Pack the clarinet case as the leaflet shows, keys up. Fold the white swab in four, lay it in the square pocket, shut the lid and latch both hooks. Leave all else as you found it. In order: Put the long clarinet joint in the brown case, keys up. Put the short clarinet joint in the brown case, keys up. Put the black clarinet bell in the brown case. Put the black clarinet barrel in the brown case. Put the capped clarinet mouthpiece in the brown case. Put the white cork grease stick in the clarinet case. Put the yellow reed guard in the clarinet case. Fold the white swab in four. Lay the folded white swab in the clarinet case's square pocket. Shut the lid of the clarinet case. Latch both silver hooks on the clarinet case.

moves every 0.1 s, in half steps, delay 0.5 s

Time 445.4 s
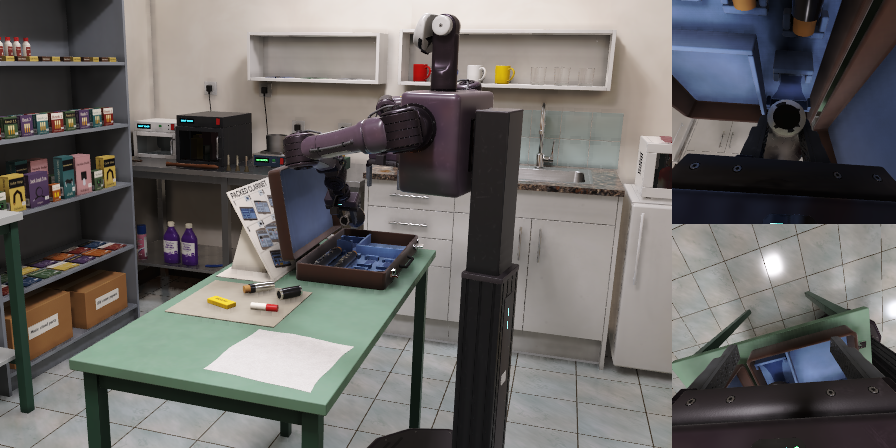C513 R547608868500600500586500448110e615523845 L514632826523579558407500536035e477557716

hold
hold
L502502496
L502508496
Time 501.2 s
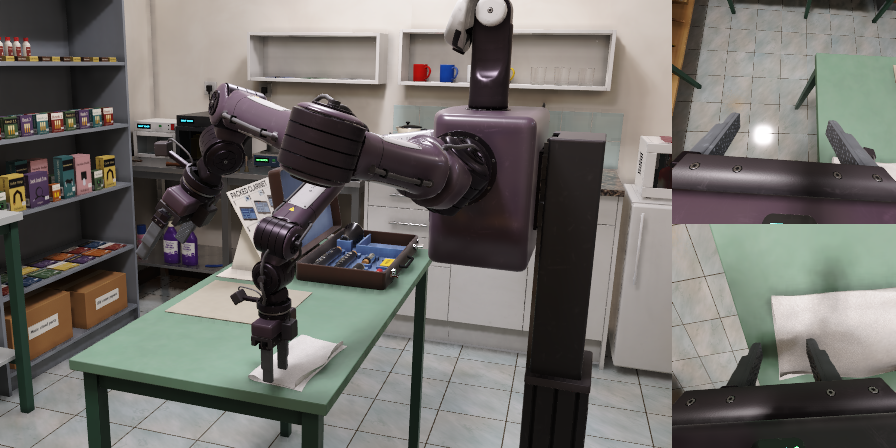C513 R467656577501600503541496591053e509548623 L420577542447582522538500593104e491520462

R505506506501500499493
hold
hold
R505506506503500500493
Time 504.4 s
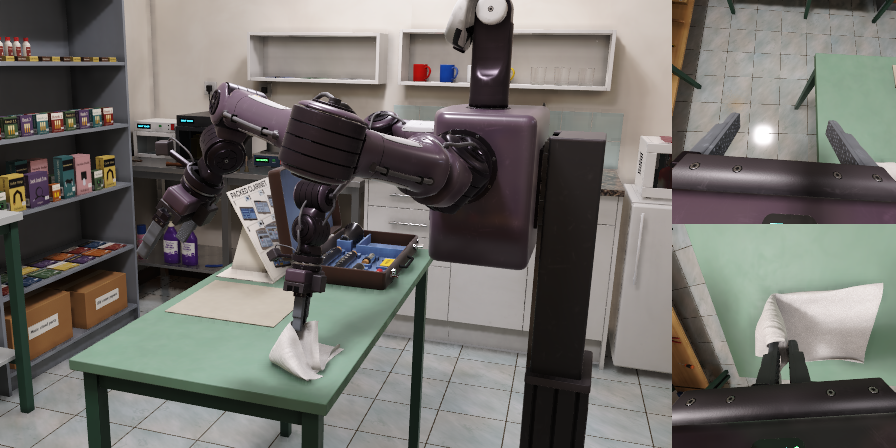C513 R480640605487595471539532586010e533539676 L420577543447582522538500593104e491520462

R519534542487500507500
R516524529491500505510
R508512514496500501508
hold
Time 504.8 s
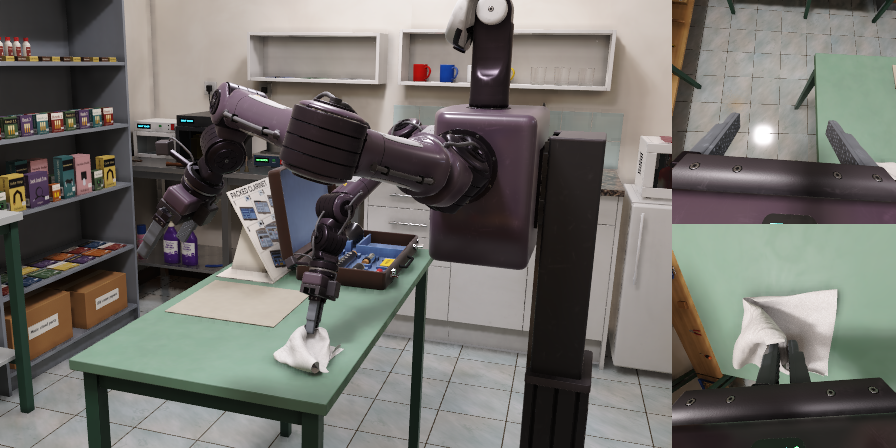C513 R485648618482589459537545582010e546544685 L420576543447582522538500593104e491520462

hold
hold
hold
hold
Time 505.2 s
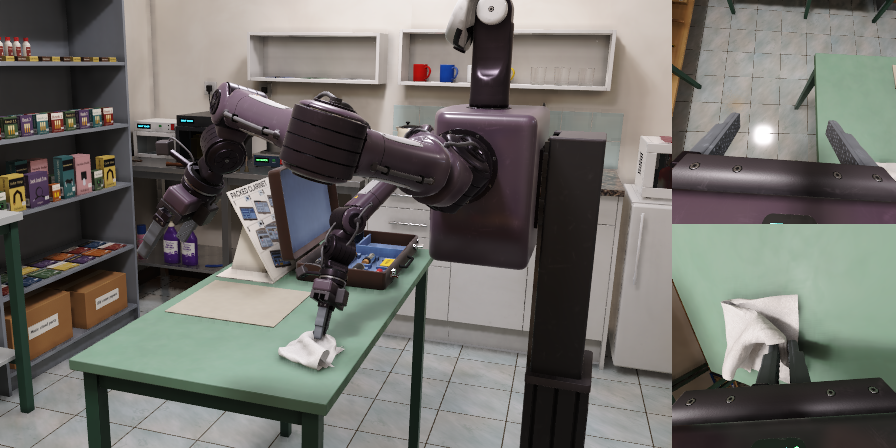C513 R489655626479585451535553577010e556548689 L420576543447582522538500593104e491520462

hold
R503496503
R508474514e508482506
R510452520503500500540e518468511
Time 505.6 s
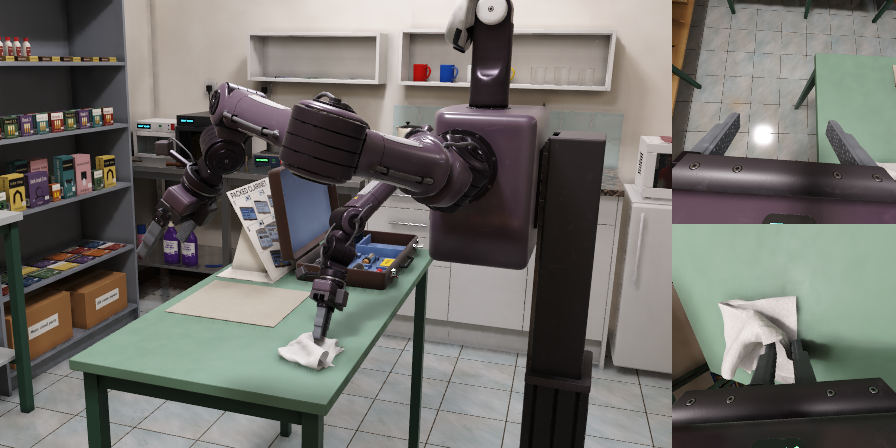C513 R489655626479585451535553577018e556549689 L420577543447582522538500593104e491520462

R503448500514500495540e492464500
R493458474523500490540
R482468457529500487540
R477478445532500487534
R477484442532500487500
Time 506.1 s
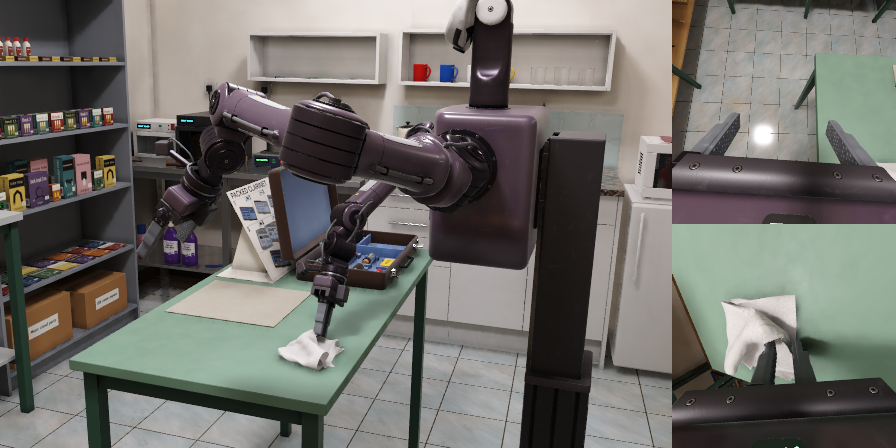C513 R490651628479585452535553577018e557547690 L420577543447582522538500593104e491520462

R477482445532500487500
R482482448529500487500
R484482453527500488500
R486486461522500491500
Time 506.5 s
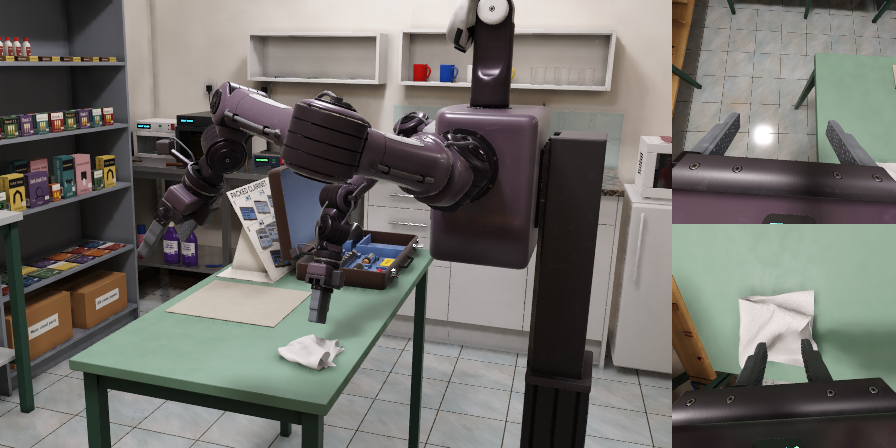C513 R487643622486593467538536585048e550540687 L420576543447582522538500593104e491520462

R490490471516500494500e457488436
R496494487510500496500
hold
hold
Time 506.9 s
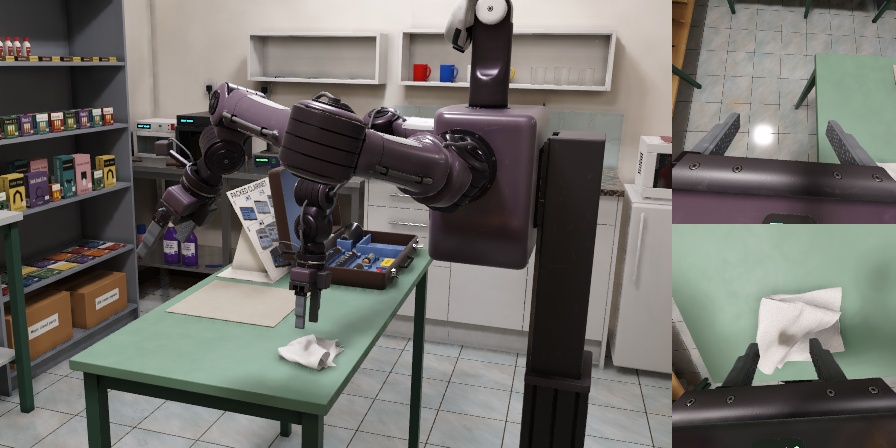C513 R482639610495599490541511591060e528536671 L420577542447582522538500593104e491520462

hold
R522508507501504510460
R543518512505508520460
R560524515507510526460
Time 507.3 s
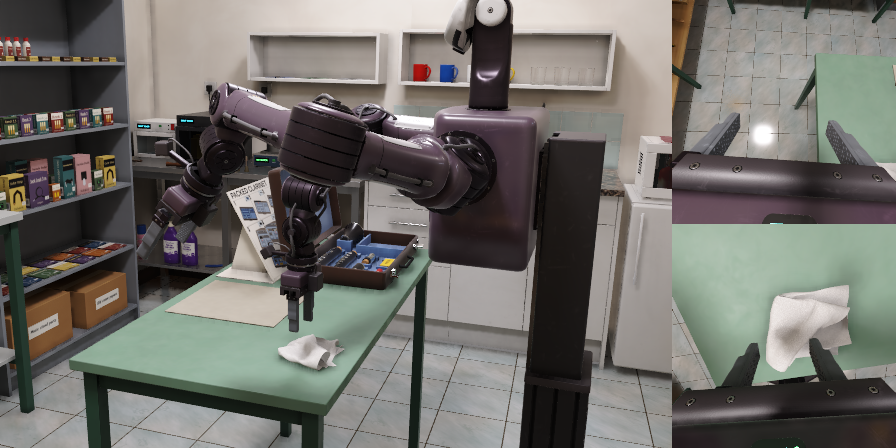C513 R480638605500600501541499591060e518533657 L420577542447582522538500593104e491520462

R567526520509512530500
R570528520509514530460
R570528520509514530465
R570526520510512532500
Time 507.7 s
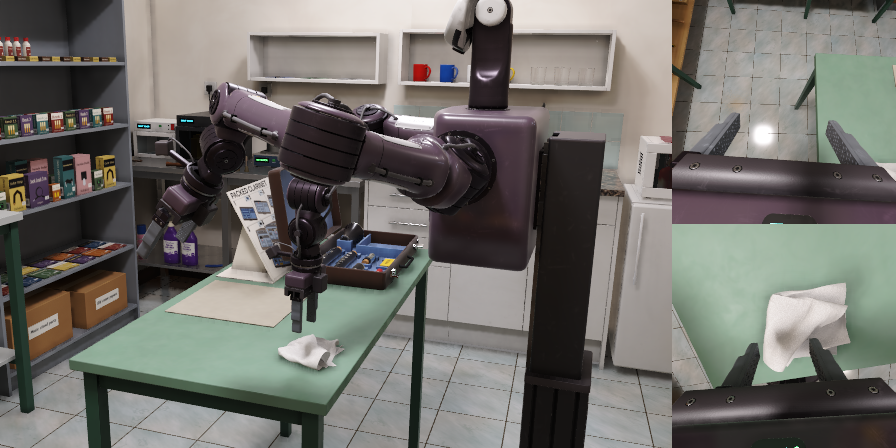C513 R482639606495600502543501590060e519534659 L420577542447582522538500593104e491520462

R570524520510512532500
R567522520509512530500
R561520520509512527500e481570452
R545516513506508521500e478558441
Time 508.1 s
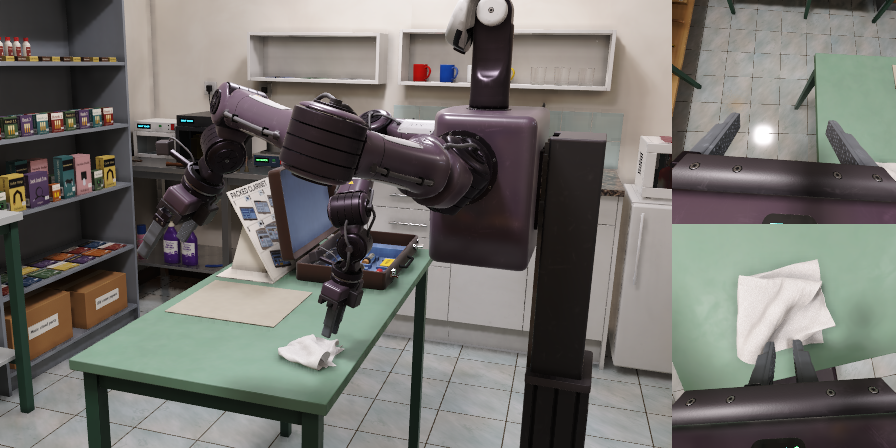C513 R497645610474596510551505586020e523537665 L420576543447582522538500593104e491520462

R531512501504506513500e463522415
R524508502502506509500e446478373
R512500508504504507500e458468395
Re485484457
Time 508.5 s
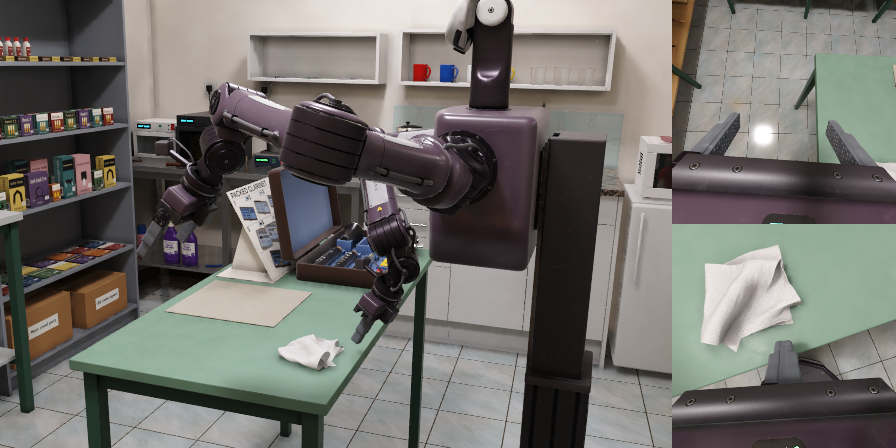C513 R512651614455587519557511582000e521548661 L420577542447582522538500593104e491520462

hold
hold
hold
hold
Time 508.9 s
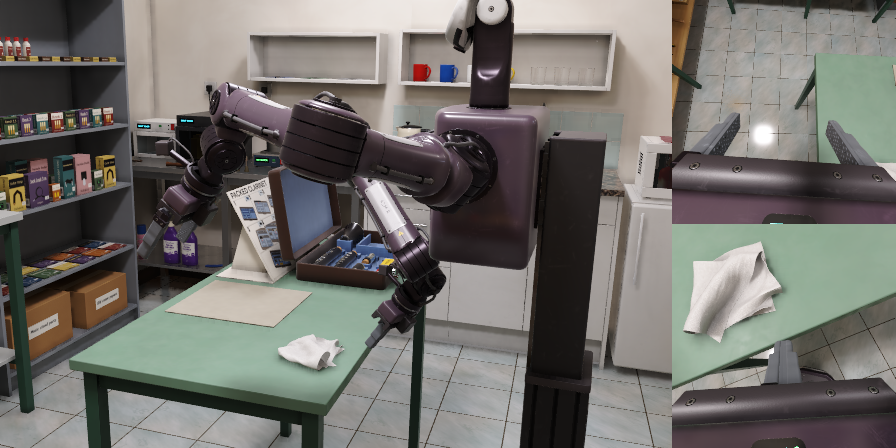C513 R518653615447581523558515580000e513553641 L420577542447582522538500593104e491520462

hold
R504500496
hold
hold
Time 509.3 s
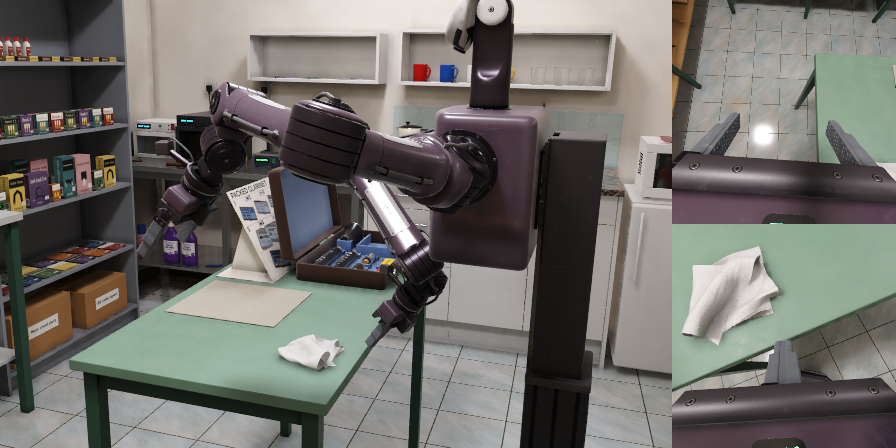C513 R518653616447581524559515580000e511552636 L420576543447582522538500593104e491520462

hold
hold
R495500494496500490500e501460534
R486502485492498480500e506434563
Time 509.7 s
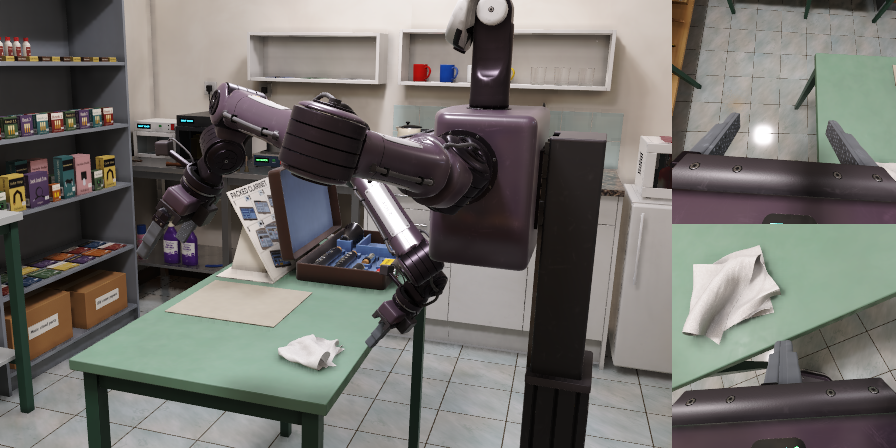C513 R518653615447581524559515580000e511552635 L420577542447582522538500593104e491520462

R480500475487498474500e518434576
R476500468484498468500e528452583
R472500466485496465500e532474579
R473500468485496465500e527490562
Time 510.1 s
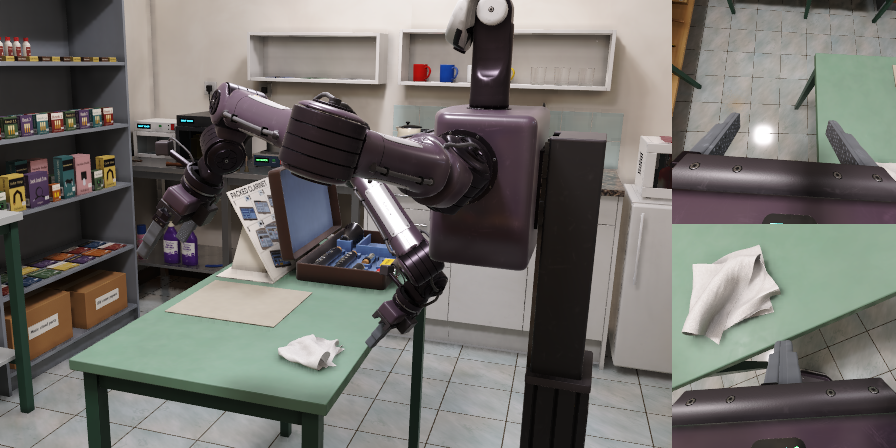C513 R518653615449583524560514579000e511549638 L420577542447582522538500593104e491520462

R474498469483496467500e521492541
R474498469483496467500
R474498469486498467500
R474500472487498468500
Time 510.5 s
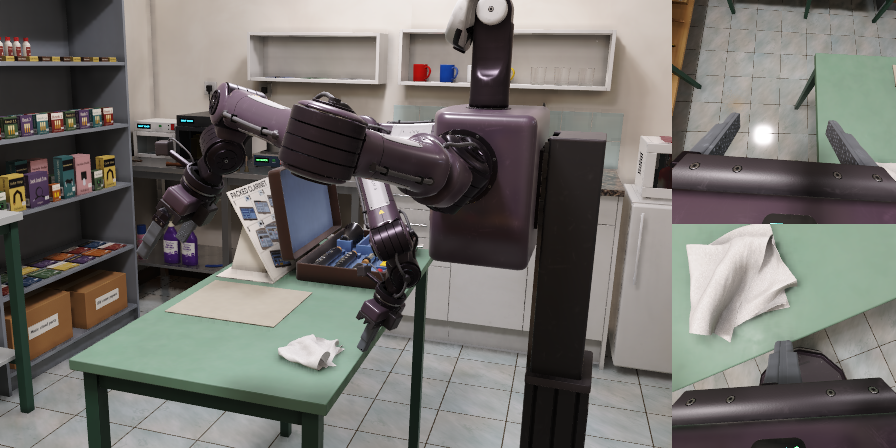C513 R512654609469594515560508579000e516540653 L420576543447582522538500593104e491520462

R473510473490498477500
R470518476492500486500
R479520486
R493518495
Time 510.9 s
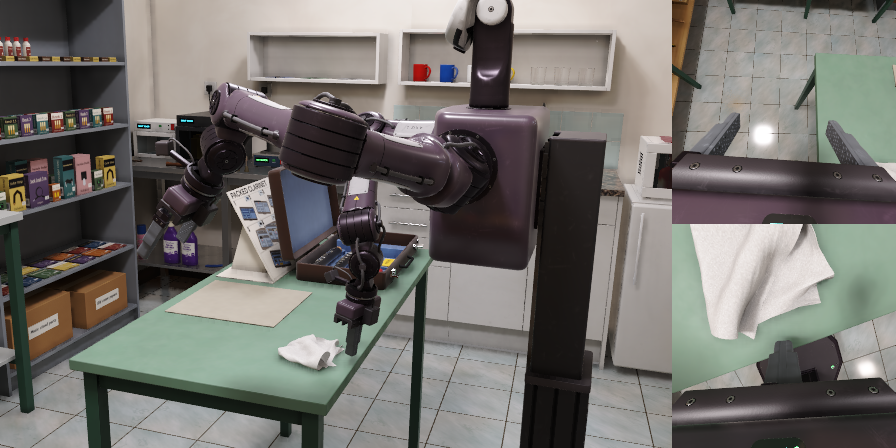C513 R505654602494600503560502580000e518539658 L420577542447582522538500593104e491520462

R501512501
R503506503500498500500
R507506507500496500500
R512506513500492500500
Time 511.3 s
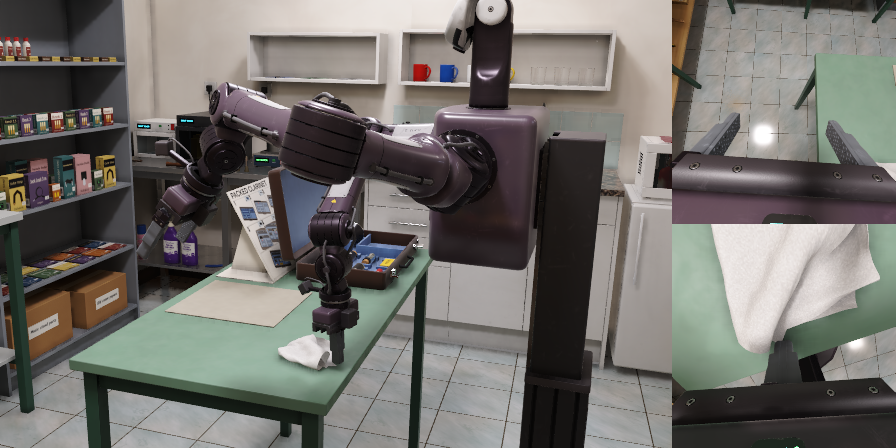C513 R499656597506600497559499580000e517541655 L420577542447582522538500593104e491520462

R519506523500488500500
R520506531500486500500
R516506523500490500500e509506516
hold
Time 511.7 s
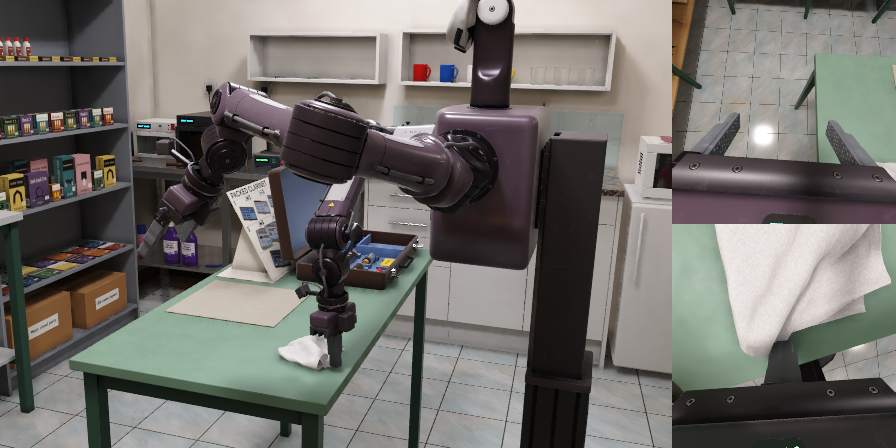C513 R499658597506600497558499581000e516543654 L421576542447582522538500593104e491520462

hold
hold
hold
L516518521499502490460
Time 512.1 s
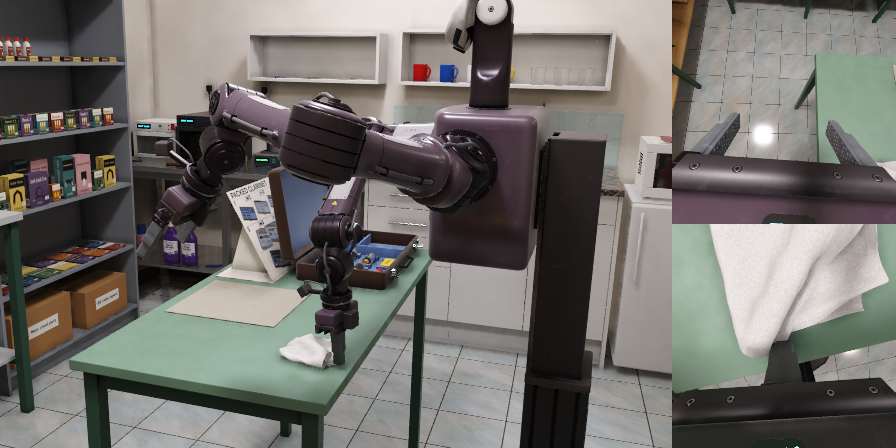C513 R501658601506600497551500586000e518541657 L420577542447582522538500593104e491520462

L529540541500504479460
L537554553500504470460
L543560558500504465460e459482553
L545564561502506463460e458488560
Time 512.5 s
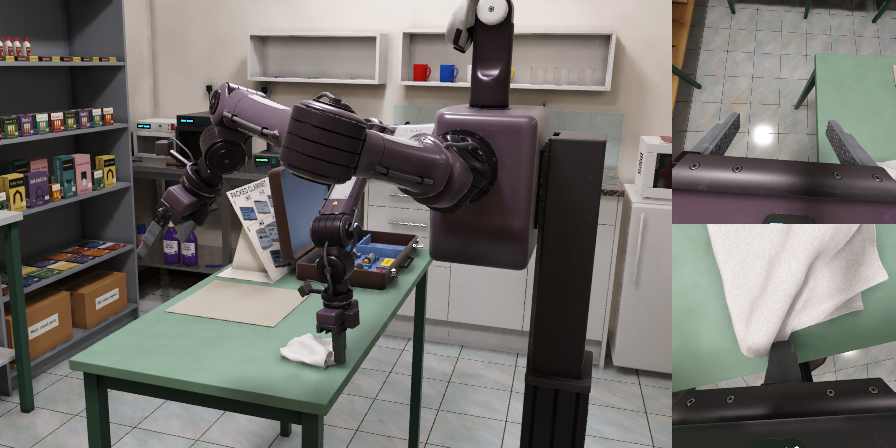C513 R501658601506600497550500586000e518542658 L420577542447582522538500593104e491520462

L547564563502506463460
L548562562499506463460
L545560561500506465460
L545560561502506463465
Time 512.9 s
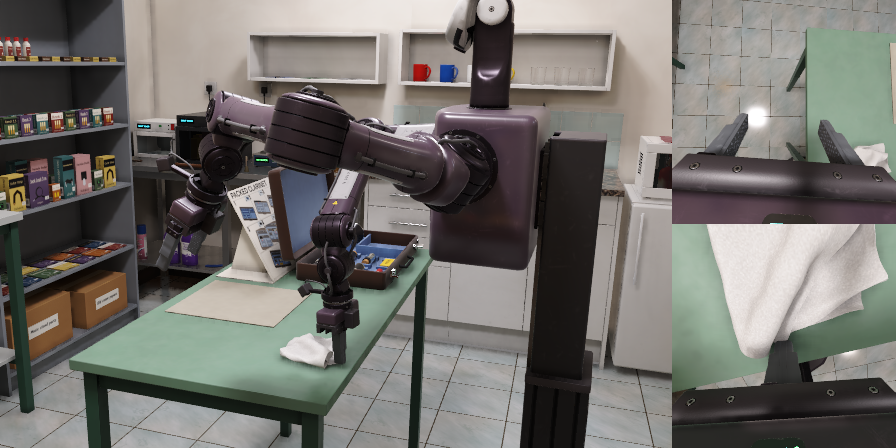C513 R501658601506600497550500586000e518542658 L426586551463590523539493592077e486518468

L547560560502506463500
L547558560500506465500
L545558561500504465500
L545558561500504465500
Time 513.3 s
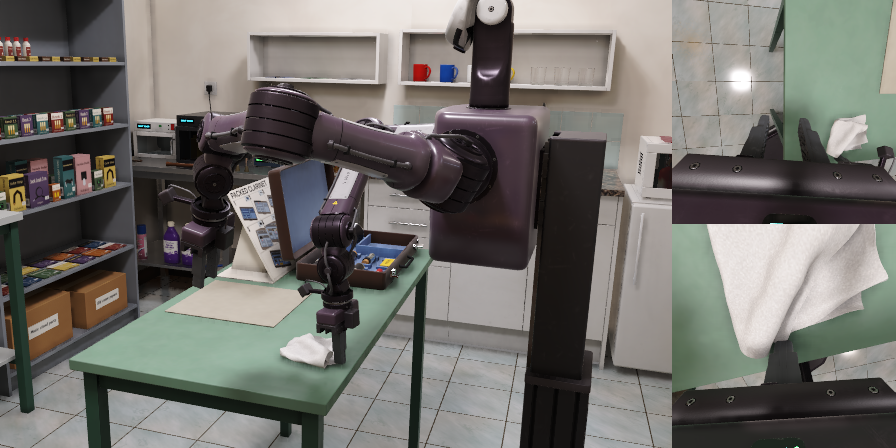C513 R501658601506600497550500586000e518542658 L436600564490597523540482590027e477517482

L545558561500506465500e482542593
L545558561502506463500e491548600
L544556560502506463500e495558605
L544556557500504465500e507562611
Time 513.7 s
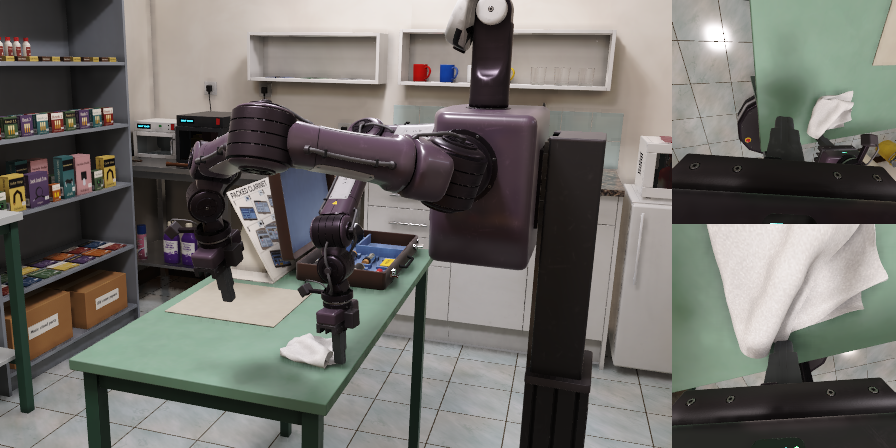C513 R501658601506600497550500586000e518542658 L446614578519595523537471588000e470523497

L546556559499504466500e524562621
L546558556500504470500e537568618
L546556553501504477500
L546554544502502487500
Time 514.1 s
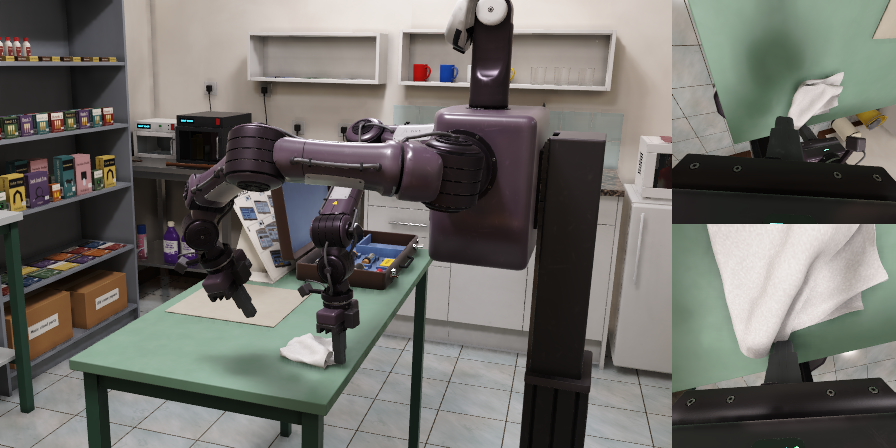C513 R501658601506600497550500586000e518542658 L457629593549584521530460587000e466536522

L545552535
L530542518
L515532508
L506528503
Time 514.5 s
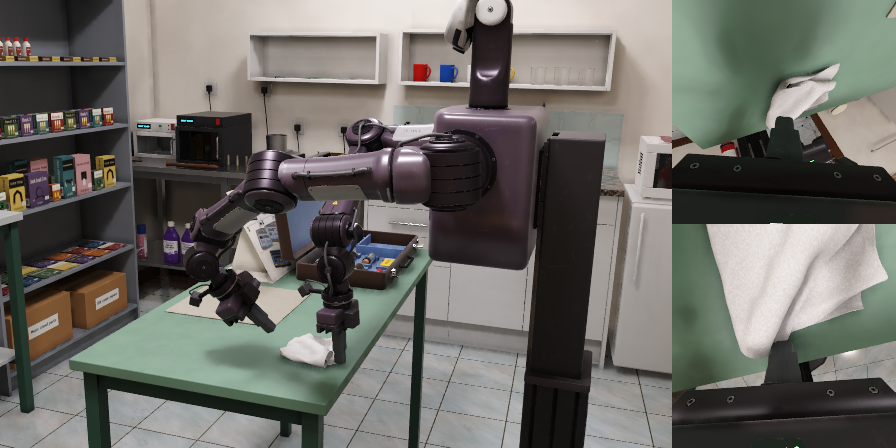C513 R501658601506600496550500586000e518542658 L465641604567572519524455586000e470547541

L506526500
L504514499
R507506502
R511506500
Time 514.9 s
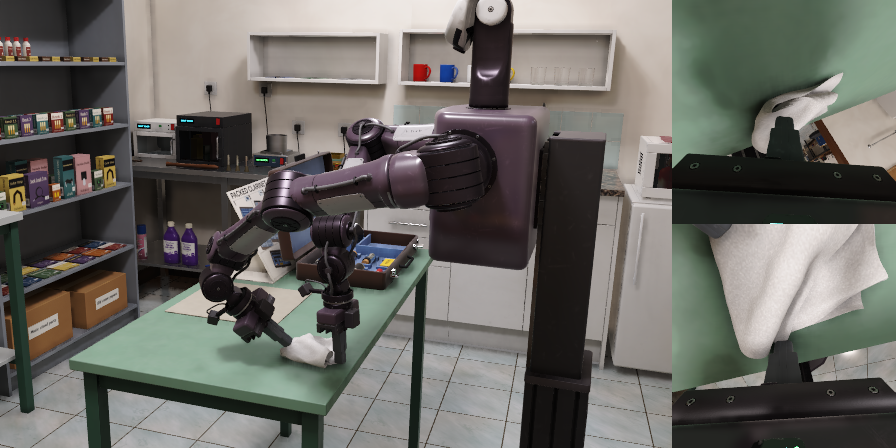C513 R501658601506600497550500586000e518542658 L473651610569569519523454586000e477557551

R518506499
R523506501501498499500
R524506505501494499500
R523506517499488499500e513510520
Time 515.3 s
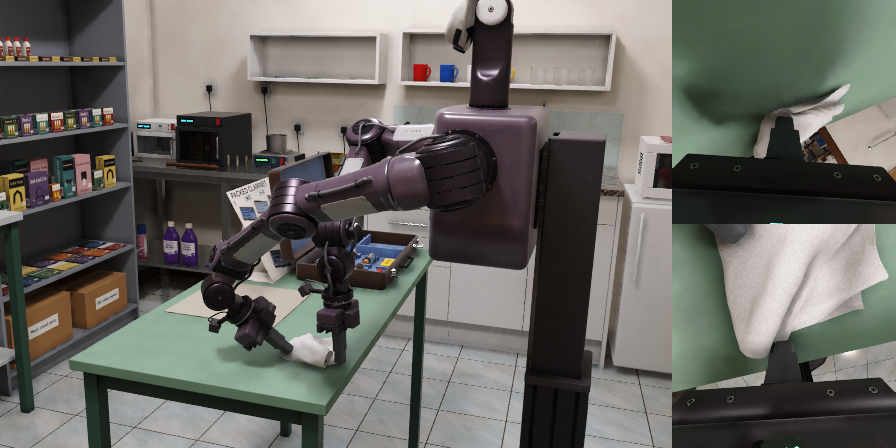C513 R501658601506600497551500586000e518542658 L473655611569570519523454586000e479561553

R520506531499480499500e521514532
R515506543500474500500e523506534
R511506547500470500500e524500535
R505506550499468501500e528504537
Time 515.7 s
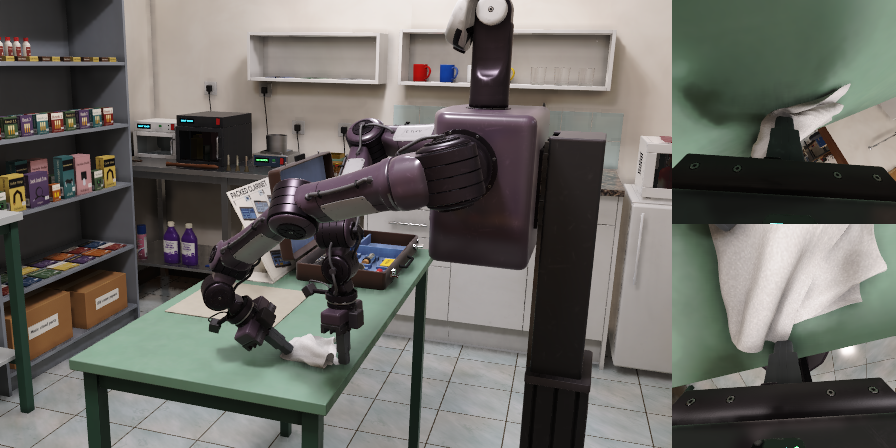C513 R504658601506600497549500587000e519542658 L473655611569569519523454586000e479561553

R501506548500468500500e528512534
R498506542500472500500e524512527
R497506535500478500500e518504519
R499506523500486500500e509502510
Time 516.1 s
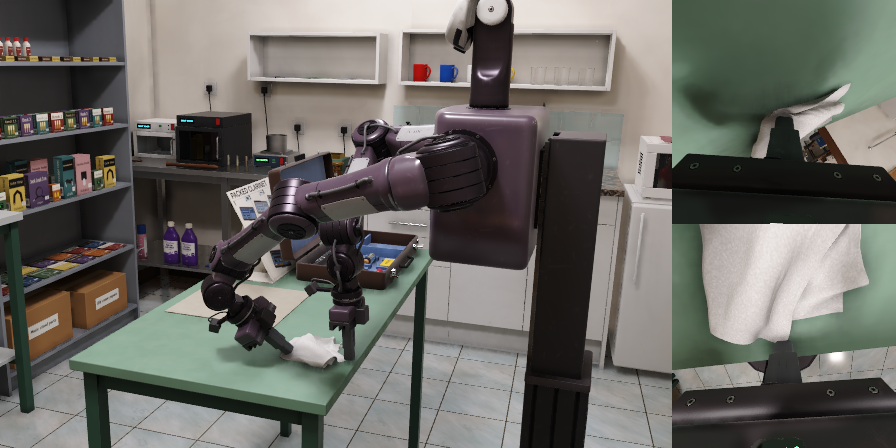C513 R507658609506600497532501595000e524543666 L473655611569570519523454586000e479561553

hold
hold
hold
R504490502 L497484494
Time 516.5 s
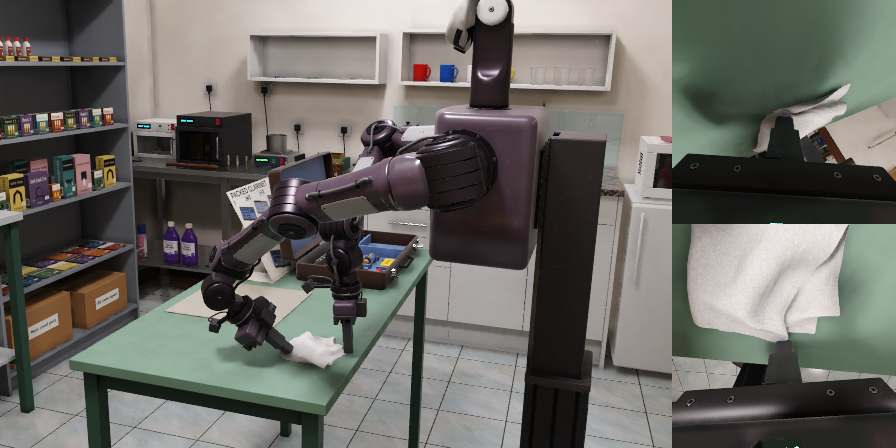C513 R506658616506600496513503599000e528544671 L473655611569570519523454586000e479561553

R504472502503502500540 L491464490500500500540
R499454496501504501540 L481448482500498506540
R491446490501508501540 L477440469500498511540
R473446479504516504540 L470436452499496520540
R453450472505524509540 L462436440500496530540
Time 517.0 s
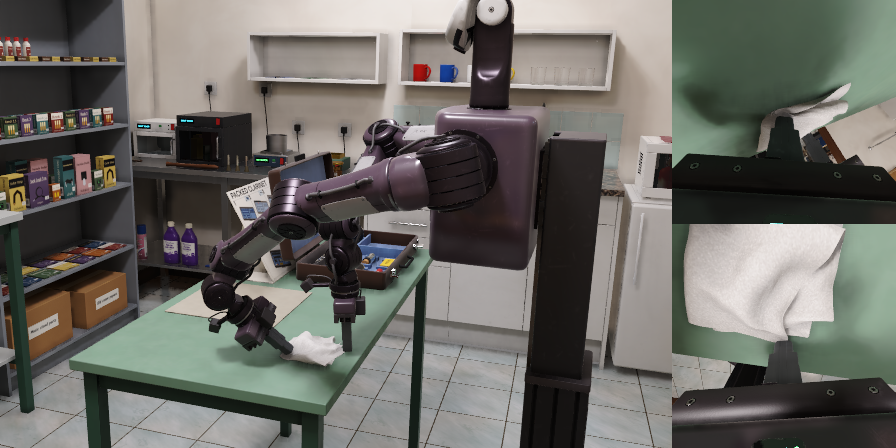C513 R506658618506600496509503600000e530544673 L473655611569570519523454586000e479561553

R441460468504526507540 L457436436501496534540
R436470466504526504531 L460438436500496535540
R438478468503522503500 L459438437499496534540
R443484471500516500500 L460438439499496534540
